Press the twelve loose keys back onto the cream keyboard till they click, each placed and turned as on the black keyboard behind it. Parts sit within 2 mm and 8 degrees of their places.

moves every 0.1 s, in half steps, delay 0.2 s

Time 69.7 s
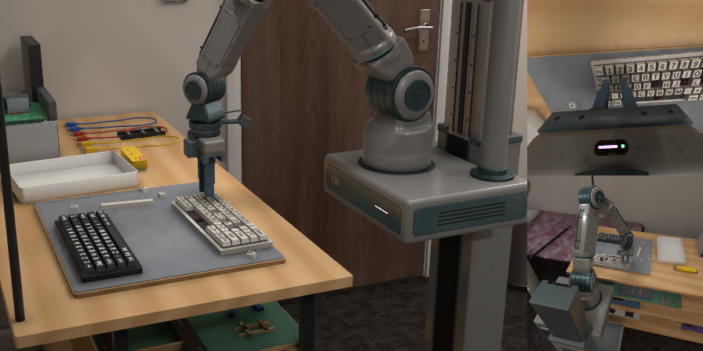C518 R470654676500600500540500408027e519527652

R385496513500510500500
R379504516500512500500
R383512514500510500500e436572499
R398518510500508502500
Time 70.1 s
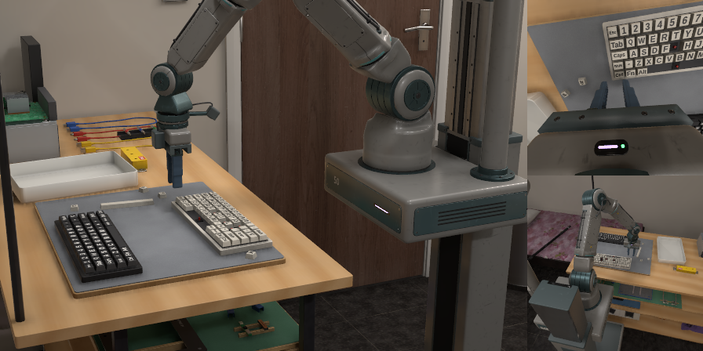C518 R449653678501600500535500406027e507538651

R424522508500506502500
R451524505500504502500
R475516503
hold
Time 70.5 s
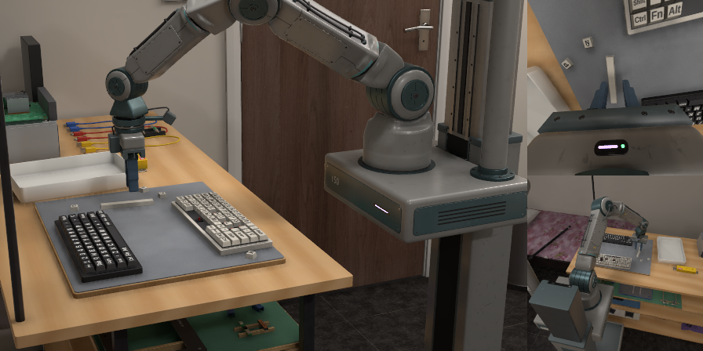C518 R429658679501600500529500404027e497551653

hold
hold
R500516500500502500500
R498528502
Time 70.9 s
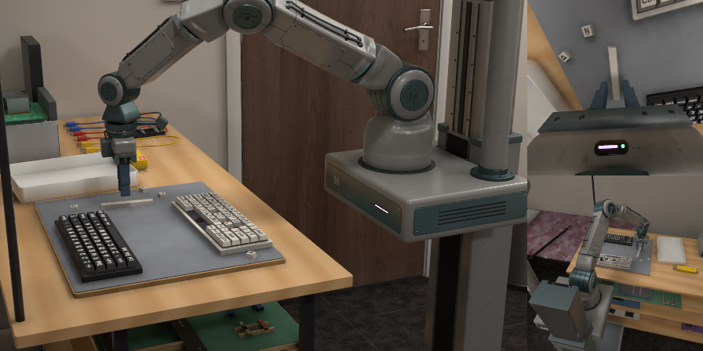C518 R428659679500600500529500404027e496552653

R498530502
R500524500
R500514500
R500506500500500500473
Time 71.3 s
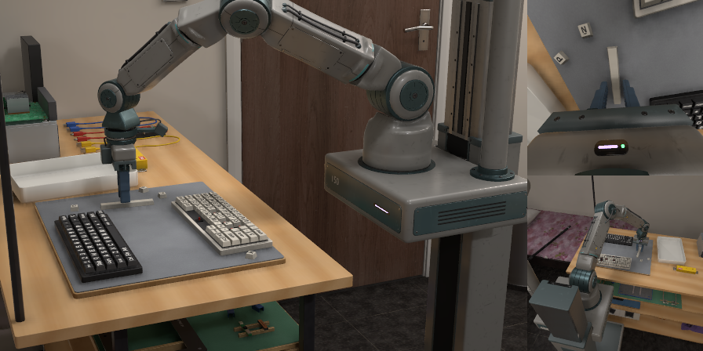C518 R428664680500600500528500404027e494555653

hold
hold
hold
R500498500
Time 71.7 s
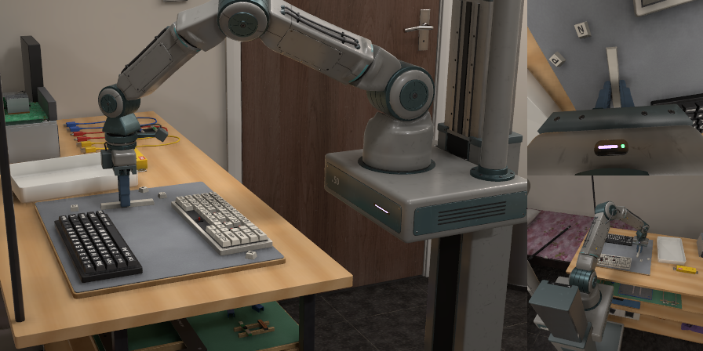C518 R428665680500600500528500404015e494556653

R500486500
R502468498500504500500
R515448490500514500500
R531440478500528500500
R552452461500548500500e547458450
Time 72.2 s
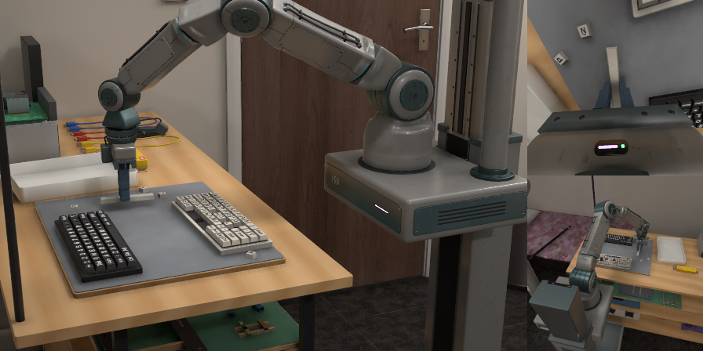C518 R430657678500600500521500402015e497551652

R568474449500566500500
R579488438500578500500
R586492435500584500500
R590498434500586500500
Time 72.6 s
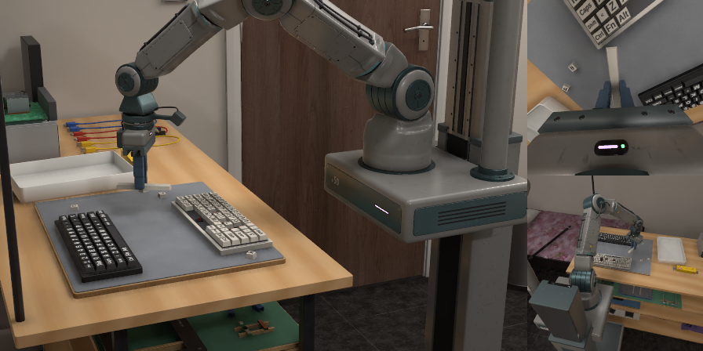C518 R445651667499600500470500405015e509542640

R590506436498584498500e566484432
R581512440498578500500
R572518447500570500500
R554520461500552500500
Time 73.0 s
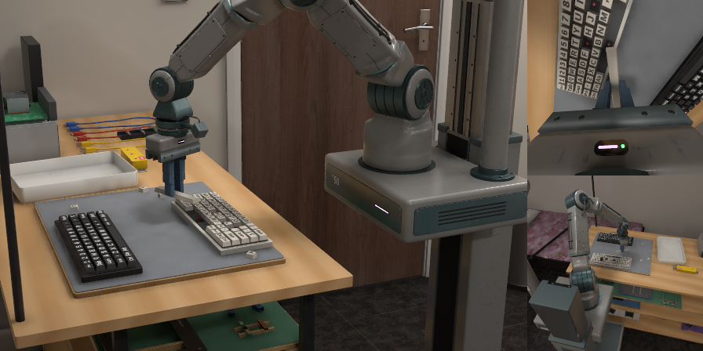C518 R464653654500600500420500439015e524538627

R534520474500534500500
R516514488498518498500
hold
hold
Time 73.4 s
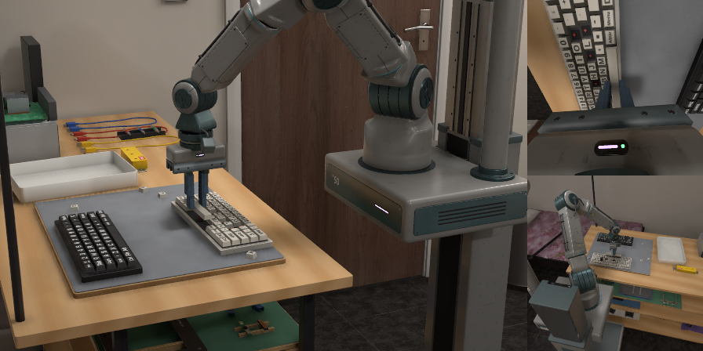C518 R471656649500600500409500459015e529538621

hold
R500504500
R501510504500498500500
R501514504
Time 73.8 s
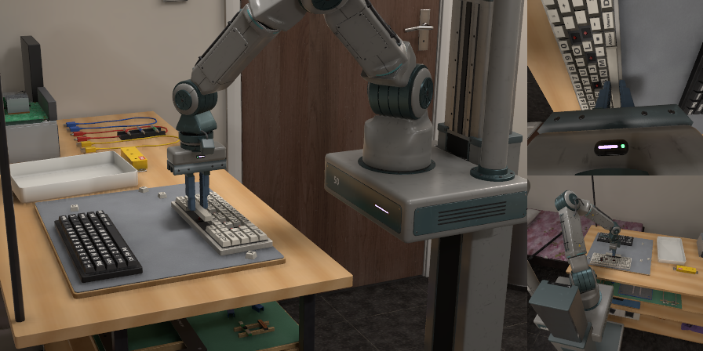C518 R471657649500600500409500459015e529539621

R500514502
R500510500
R500506500500500500510
R500504500500500500507
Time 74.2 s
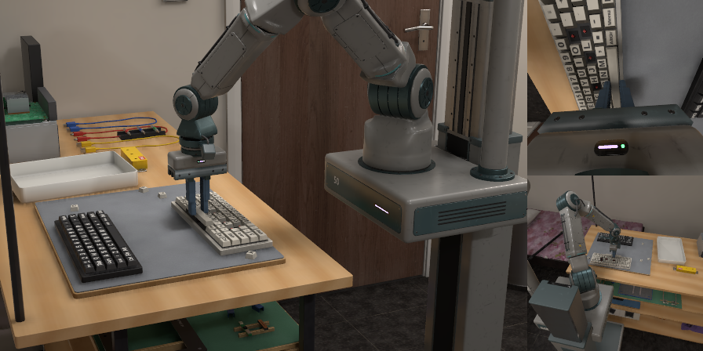C518 R471659650500600500409500458015e527540621

hold
hold
R500498500
R503492496
R503486492
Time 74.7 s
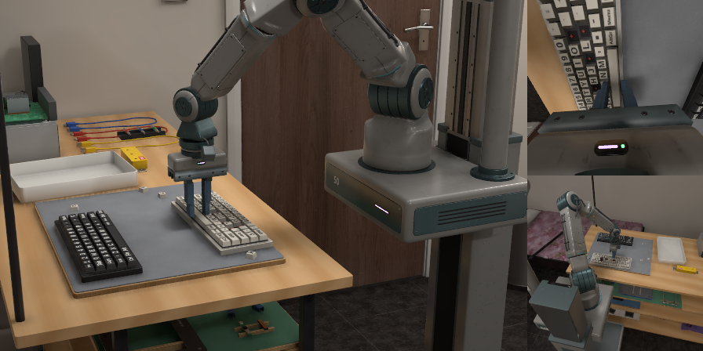C518 R471660650500600500409500458022e527540621

R503490494
hold
hold
R500500500500500500478
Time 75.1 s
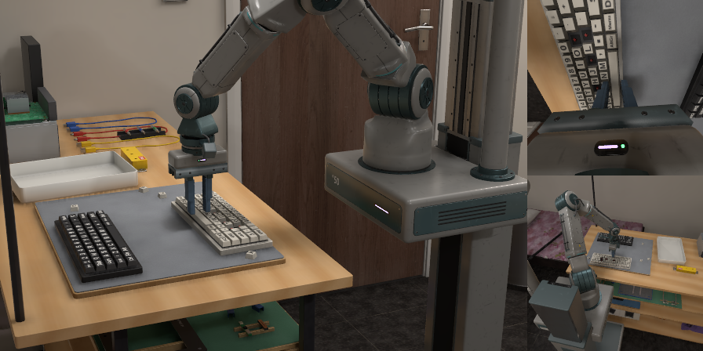C518 R471658649500600500409500458022e529539621

hold
hold
hold
hold
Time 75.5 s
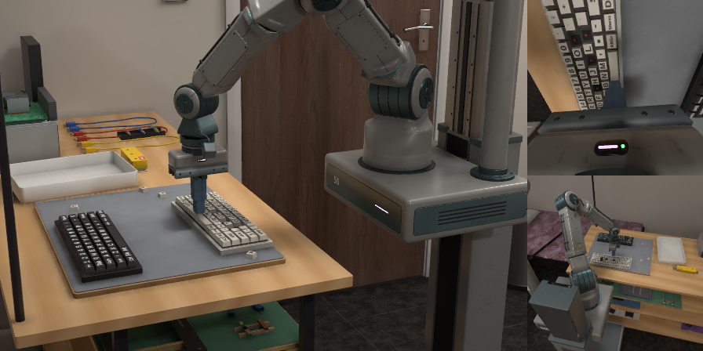C518 R471658649500600500409500458000e529539621

R500510502
R500520502
R500526502
R500528502e487518492
R500530502
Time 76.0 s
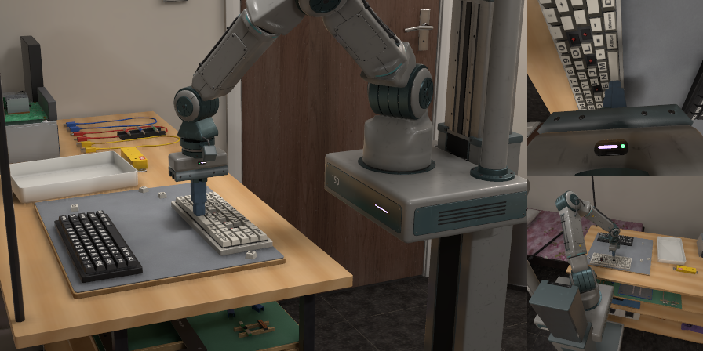C518 R471660649500600500409500458000e527540621

hold
hold
R500502500
R498478502502498500527
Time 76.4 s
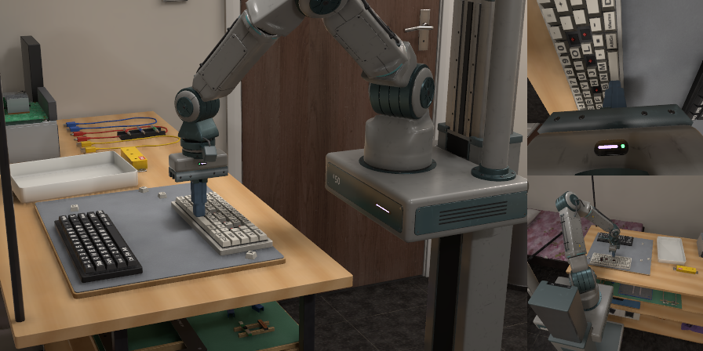C518 R471660649500600499409500458000e527540621

R481464509502490500500
R461464517500478500500
R430476527500462500500
R404482535500450500500
